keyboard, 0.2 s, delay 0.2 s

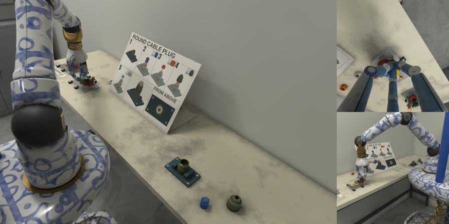R -372 546 945, 0 100 1, -89 0 45, 0, tips 0 -7 147, 7 4 147, -7 4 147. Base. Camera 612, 5 60 80, 100 -9 0

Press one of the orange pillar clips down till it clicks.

> d1 r1 index -1 -1 -2 middle 1 -1 -2
